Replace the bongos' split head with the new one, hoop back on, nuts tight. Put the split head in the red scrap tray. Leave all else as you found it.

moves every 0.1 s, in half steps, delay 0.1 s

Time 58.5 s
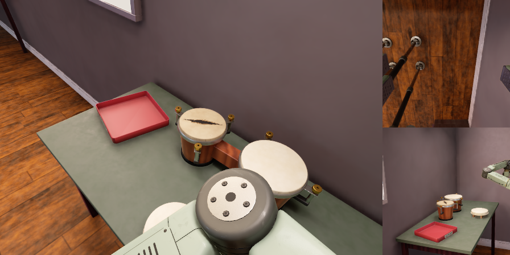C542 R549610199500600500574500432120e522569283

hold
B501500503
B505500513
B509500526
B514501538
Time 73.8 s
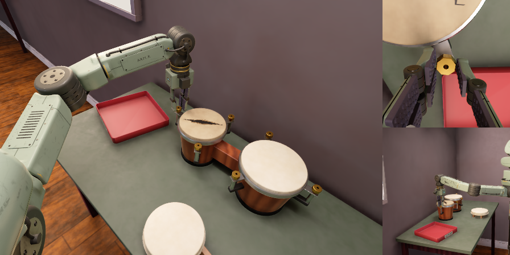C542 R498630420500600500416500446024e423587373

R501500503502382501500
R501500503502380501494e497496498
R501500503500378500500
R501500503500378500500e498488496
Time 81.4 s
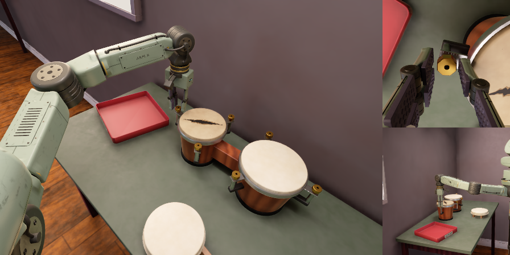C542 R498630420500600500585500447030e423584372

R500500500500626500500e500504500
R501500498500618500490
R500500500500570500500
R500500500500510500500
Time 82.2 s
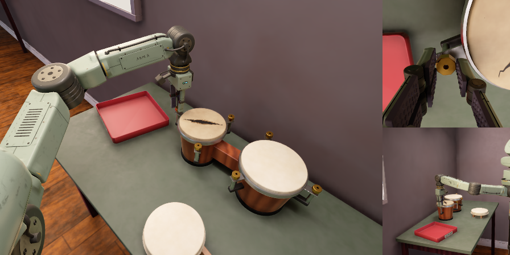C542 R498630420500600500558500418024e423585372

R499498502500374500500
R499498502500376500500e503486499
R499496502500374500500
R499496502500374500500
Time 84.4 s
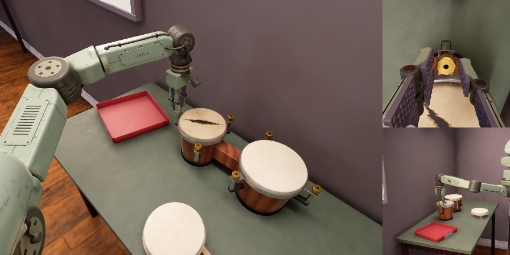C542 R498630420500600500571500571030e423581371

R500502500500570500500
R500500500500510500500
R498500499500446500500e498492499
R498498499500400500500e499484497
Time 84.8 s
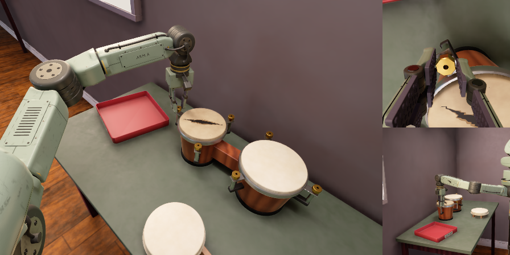C542 R498630420500600500591500542024e423583372

R498496499500380500494
R500496500500384500500e502486497
R500498500498426499500
R501498498500472500500
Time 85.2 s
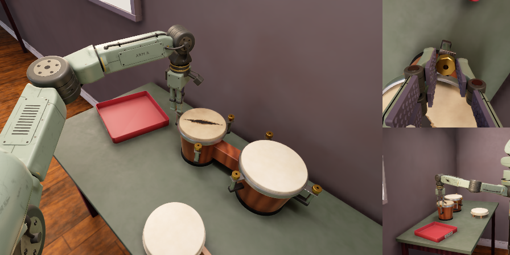C542 R498629420500600500533500594024e422580371

R500498500500494500500
hold
R500500500
R500498500
R500484500
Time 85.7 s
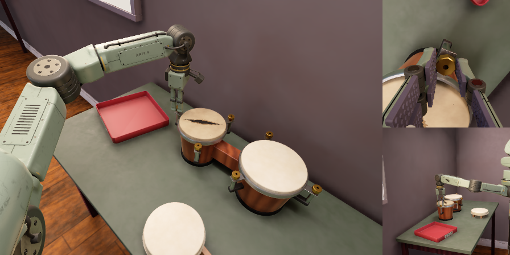C542 R498629420500600500528500596023e423579371

R501470498500502500500
R508464493500508500500
R518464485500518500500
R543468465500540500500e527482497
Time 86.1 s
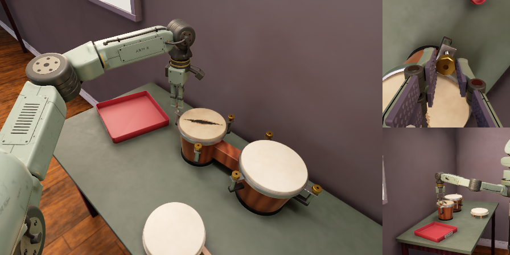C542 R498624420500600500530500595023e423578371

R566474446500564500500e540484498
R583482432500578500500e551494499
R589488429500584500500e558500499
R590492427500588500500e564502497
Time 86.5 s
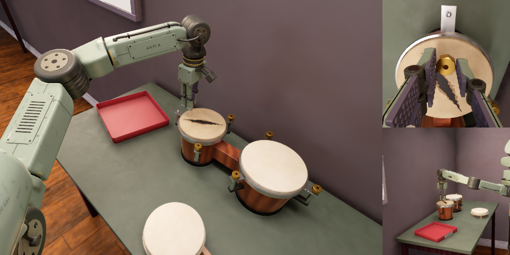C542 R510619410500600500565500576023e431575370

R587494428500586500500e563502495
R591496425500588500500e569504491
R589496429500586500500e571506488
R590498427498588499500e576508484
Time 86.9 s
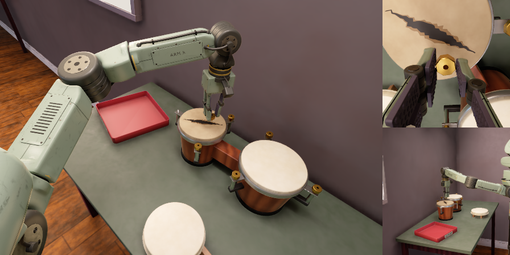C542 R529617394500600500597500523023e445575369

R590500427498588499500e576506479
R587502428501586498500
R590504427501588498500
R587508428501586498500
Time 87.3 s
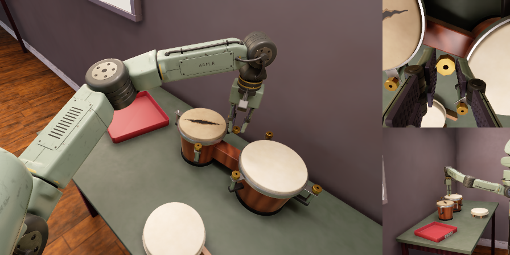C542 R548617379500600500592500460023e461577365

R586514430500582500500e581508459
R565522447501562498500
R543526465501544498500
R521530484501522498500
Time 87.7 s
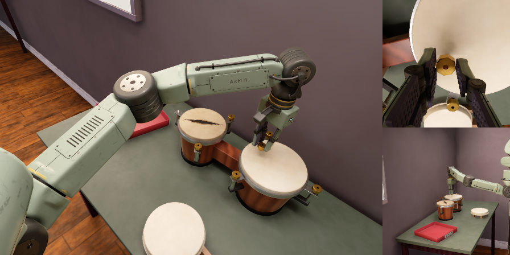C542 R565620365500600500556500417023e477579357

R507530495500508500500
R500520500
hold
hold
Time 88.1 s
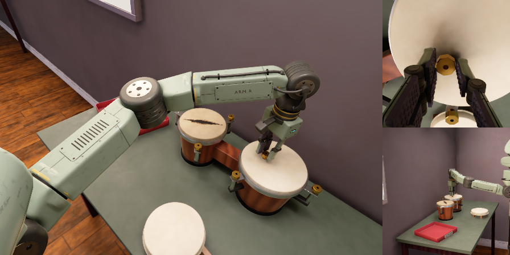C542 R568625363500600500547500412024e479582357

R499500502500500500510
hold
hold
R500500500
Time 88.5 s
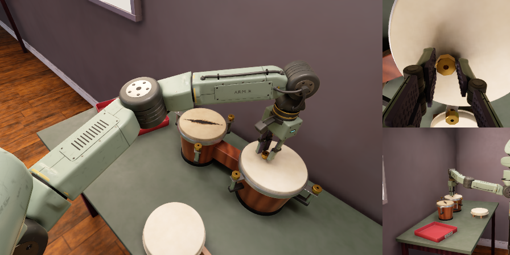C542 R568626363500600500547500412028e479582357

hold
hold
R500490504500504500500
R497474510500514500500
R490466526500538500510
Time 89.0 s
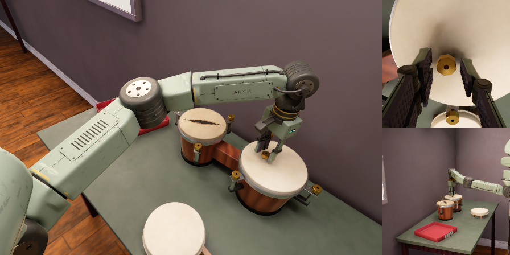C542 R568625363500600500547500412034e479582357

R478472550500570500500e488486505
R470482573500598500500e485492510
R468490581500612500500e482498511
R467496582500616500500e485504510
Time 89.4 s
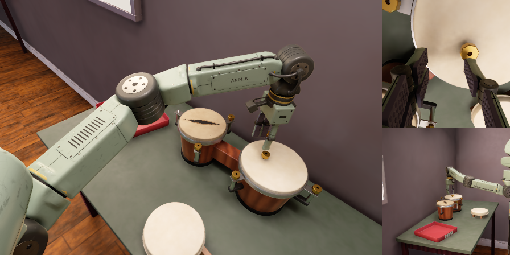C542 R564619373500600500504500400044e477580358

R467500582500616500500e489502507
R467502582500616500500e494502503
R468504581502616501500e500500500
R469506579503612499500e502502501
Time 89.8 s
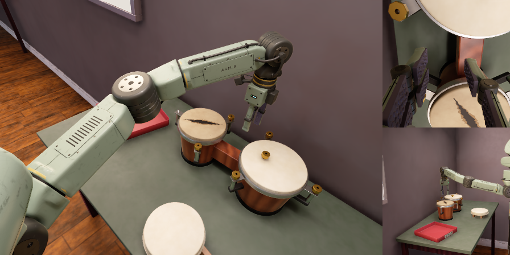C542 R557619390500600499429500429044e475580359

R471510575501608498500e508504498
R472514574500604500500e515506490
R478520559502586501500e520508489
R484522544503564499500
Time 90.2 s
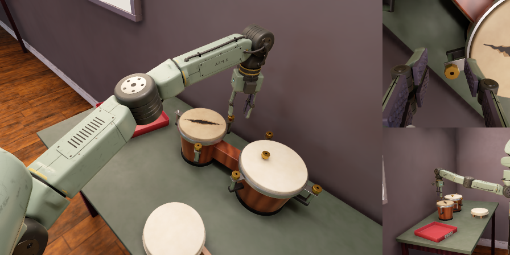C542 R550621406500600499400500500044e477581358

R492514523503534499500
hold
hold
R500500500500500500500
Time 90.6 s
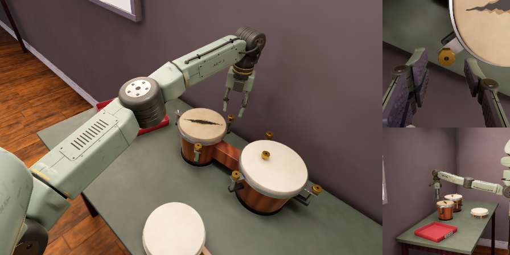C542 R548624412500600500404500529044e479582357

R500500500
hold
R503504499500500500492
R502522501
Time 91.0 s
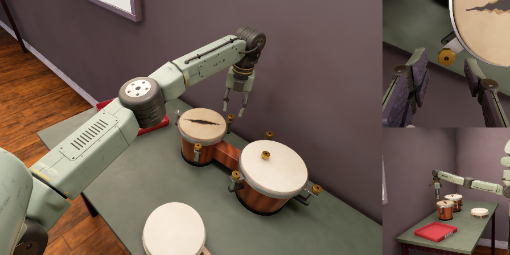C542 R548624412500600500404500529044e479582357

R499536502500498500487
R499538502
R500528500500500500482
R500514500
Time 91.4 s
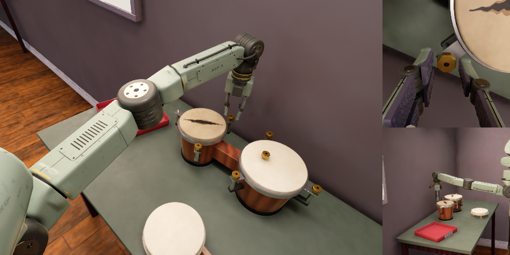C542 R548629412500600500404500528031e477586359

hold
hold
hold
hold
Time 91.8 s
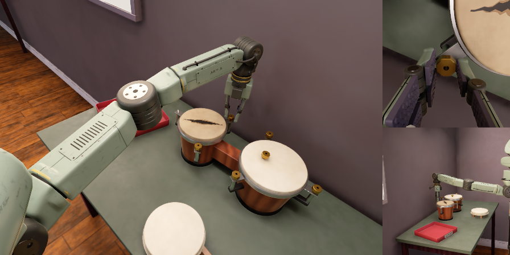C542 R548631412500600500404500529024e476586360

R501502498500486500500
R502502501500442500500
R502502501500400500500
R502502501500380500500e501496498
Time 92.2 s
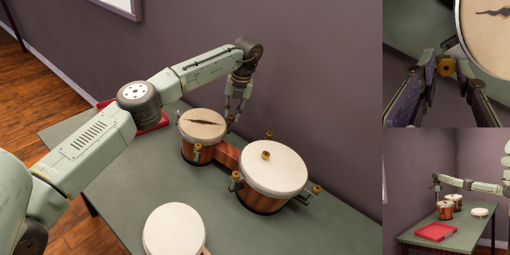C542 R548631412500600500401500513023e476587360

R500502500500380500500
R500502500500376500500
R501502498500380500500
R503502499500380500500e504498498
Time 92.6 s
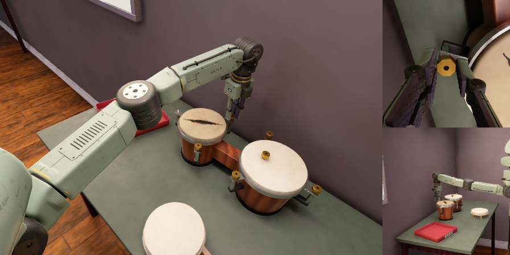C542 R548631412500600500427500432023e476586360

R503502499500378500500
R500502500500376500500
R500502500500380500500
R500502500500380500500e500494500
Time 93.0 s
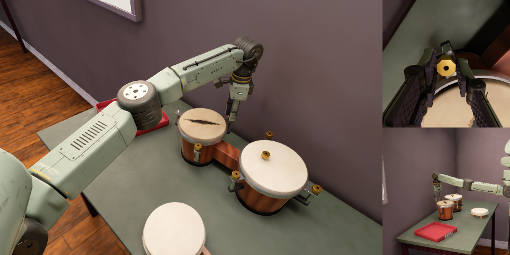C542 R548631412500600500505500400023e476586360

R503502499500390500500
R503502499500436500500
hold
hold
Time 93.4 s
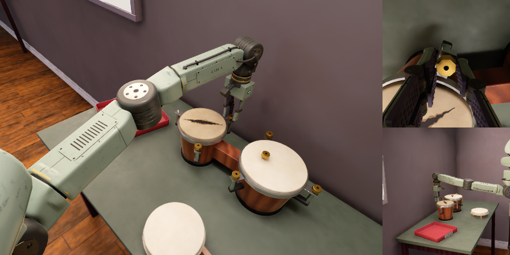C542 R548631412500600500568500427023e476586359

R500500500500500500500
hold
hold
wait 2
R503502499500506500510
